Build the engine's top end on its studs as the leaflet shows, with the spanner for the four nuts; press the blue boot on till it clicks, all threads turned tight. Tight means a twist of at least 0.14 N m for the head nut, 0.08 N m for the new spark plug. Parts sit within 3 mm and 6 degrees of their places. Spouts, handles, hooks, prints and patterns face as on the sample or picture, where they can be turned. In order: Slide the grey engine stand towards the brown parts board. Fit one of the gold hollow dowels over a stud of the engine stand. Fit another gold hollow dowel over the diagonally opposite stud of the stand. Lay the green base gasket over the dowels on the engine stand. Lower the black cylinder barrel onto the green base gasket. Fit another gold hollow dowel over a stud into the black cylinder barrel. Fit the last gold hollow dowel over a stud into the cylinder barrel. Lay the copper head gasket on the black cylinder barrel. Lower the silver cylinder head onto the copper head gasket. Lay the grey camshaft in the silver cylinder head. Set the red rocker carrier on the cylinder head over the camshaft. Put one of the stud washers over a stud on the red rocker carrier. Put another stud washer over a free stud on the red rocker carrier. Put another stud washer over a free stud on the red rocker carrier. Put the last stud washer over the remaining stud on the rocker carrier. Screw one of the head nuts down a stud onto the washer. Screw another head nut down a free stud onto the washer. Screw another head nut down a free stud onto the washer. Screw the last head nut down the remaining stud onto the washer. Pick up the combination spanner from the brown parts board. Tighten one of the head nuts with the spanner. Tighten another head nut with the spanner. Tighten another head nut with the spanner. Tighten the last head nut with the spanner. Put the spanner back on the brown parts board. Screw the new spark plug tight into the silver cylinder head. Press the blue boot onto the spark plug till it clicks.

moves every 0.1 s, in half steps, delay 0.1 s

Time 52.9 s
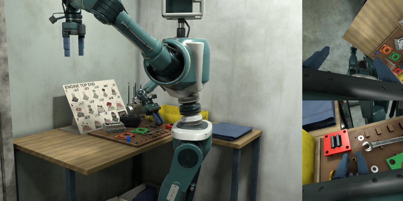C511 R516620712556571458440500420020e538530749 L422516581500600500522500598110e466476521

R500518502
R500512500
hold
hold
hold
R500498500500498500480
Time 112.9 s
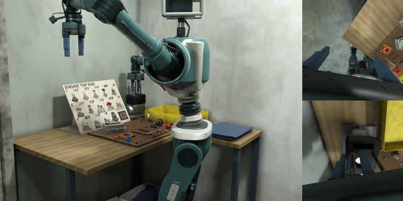C511 R471584801498600500586502449031e525526748 L423516581500600500522500598110e466475521

R500432500
R498430500
R500436500
R500452500
R500470500
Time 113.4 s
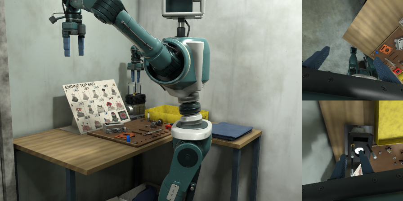C511 R471567801498600500586502449031e525521748 L423516581500600500522500598110e466475521

R500486500
hold
hold
hold
R498490489500500500540
R498480475500500500540
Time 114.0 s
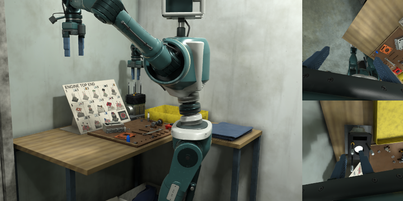C511 R471565801498600500586502449031e525520748 L422516581500600500522500598110e466475521

R496478451500500500540
R497486424500500500540
R497496400500498500538
R496504384
R495510377
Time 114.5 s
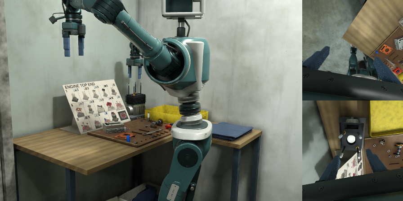C511 R470561782498600501587502450074e540521749 L423516581500600500522500598110e466475521

R495516375498498500500
R495522377
R495524377498498500500
R493528377498498500500
R492530379498498500500
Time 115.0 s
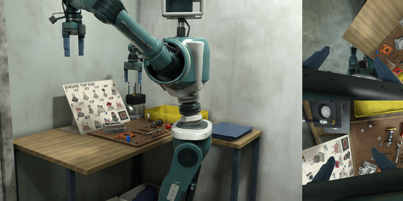C511 R469565753498600501587502451090e545521749 L423516581500600500522500598110e466475521

R494534379498496500500e480502501 Le502500500
R494536379e469502503
R494538381498498500500
R494542383498498500500
R493544385498498500500
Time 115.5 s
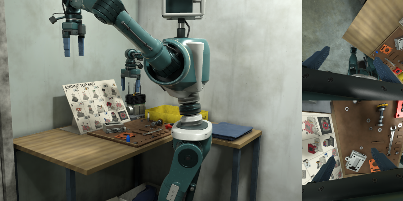C511 R468574720498600501588502453090e539522749 L423516581500600500522500598110e466475521

R493548385498496500500
R495552388
R496554396e419524478
R497544422e437520479
R496530451500498500500e461540481
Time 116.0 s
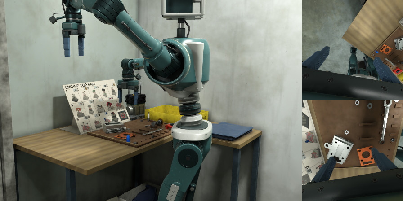C511 R467589688499600500589501455090e516530745 L422516581500600500522500598110e466475521

R498524463e483580479
R498524467e493604470
R499526467e496598465
R499534461e495592459
R497556445500498500500e489598443
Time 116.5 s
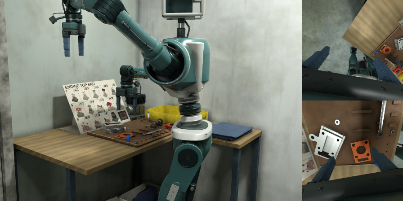C511 R466595679499600500590501456090e513549739 L423516581500600500522500598110e466475521

R497578435e490594437
R497580445e496568451
R500570465
R499554482
R499538492
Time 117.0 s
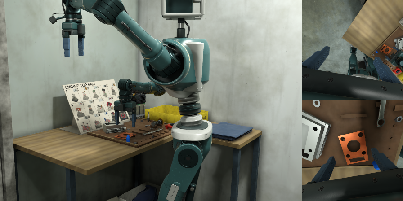C511 R466613665499600500590501456090e511569725 L422516581500600500522500598110e466475521

R500520498
hold
hold
R500498500
hold
hold
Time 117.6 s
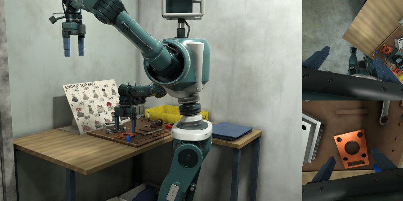C511 R466618664499600500590501456090e512570724 L423516581500600500522500598110e466475521

R500498500
hold
hold
R502508500500500500494
R502518500
R502524500
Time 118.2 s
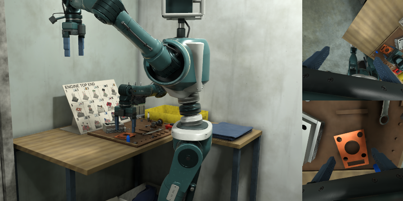C511 R466619664499600500590501456085e513571724 L423516581500600500522500598110e466475521

R500522498
R500520498
R500518500
hold
hold
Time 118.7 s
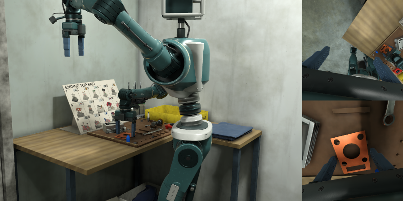C511 R466624664499600500590501456084e514572724 L423516581500600500522500598110e466475521

hold
R500500500498500500481
hold
hold
hold
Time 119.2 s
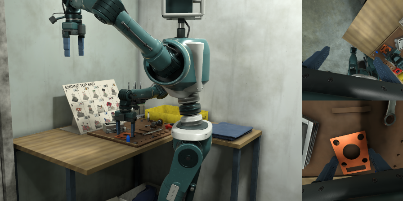C511 R466625664499600499590501456076e514572724 L423516581500600500522500598110e466475521

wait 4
R500502500
hold
hold
R500490500
R500476500
R500458502
R501444506500496500500
R501434516500488500500
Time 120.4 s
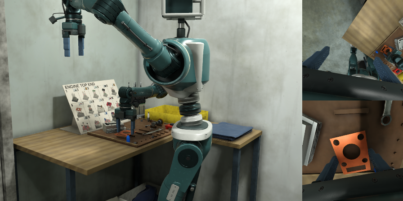C511 R466618665499600499590501457075e513570725 L423516581500600500522500598110e466475521

R501426529500478500500
R501426539500470498500
R502428547500464498500
R503436555500462500500
R504442562500458500500
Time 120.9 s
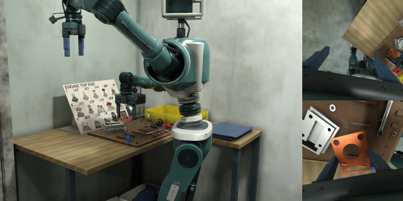C511 R467599674499600499598500481075e514558734 L422516581500600500522500598110e466475521

R503446565500456500500
R503450567500454500500
R504454570500450500500
R504458572502448500500
R504462574502448500500
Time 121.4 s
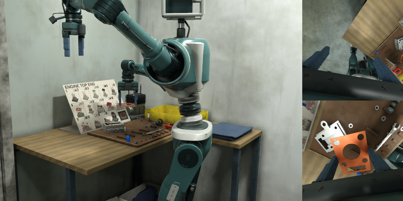C511 R468585692499600499597501524075e524545744 L422516581500600500522500598110e466475521

R504464574500446500500
R504468574500444500500
R503470576500444500500
R503472576500444500500
R506472574500444500500
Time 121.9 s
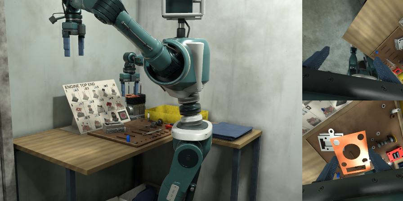C511 R469577711499600499577501564075e534536748 L423516581500600500522500598110e466475521

R506474574502444500500
R503476576502444500500
R503478578500444500500
R505480578500444500500
R505480578502444500500
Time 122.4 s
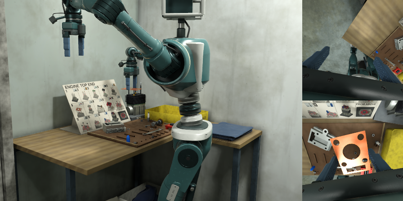C511 R470570731499600499535501594075e542529749 L423516581500600500522500598110e466475521

R505480580502444500500
R504482582500446500500
R504484582500446500500
R504486582500448500500
R504486582502452500500
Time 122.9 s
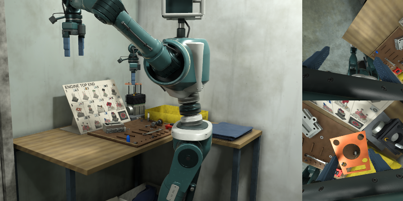C511 R471565755499600499480500598075e544527749 L423516581500600500522500598110e466475521

R504488582502454500500
R506490584500456500500
R506494586500458500500
R504496586502460500500
R504500584502466500500
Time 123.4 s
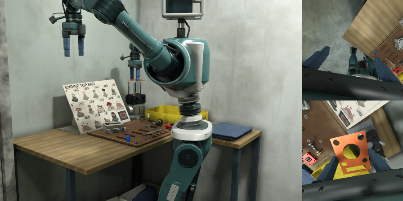C511 R472562778499600499443500582075e538528749 L423516581500600500522500598110e466475521

R503504576502472500500
R503512555502484500500
R500514535502494500500
R499510516
hold
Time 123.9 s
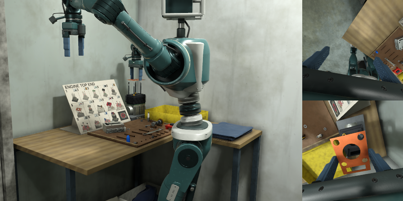C511 R473565793499600500430500571075e531529748 L423516581500600500522500598110e466475521

hold
hold
R502510500
R502522500500498500500
R500530500
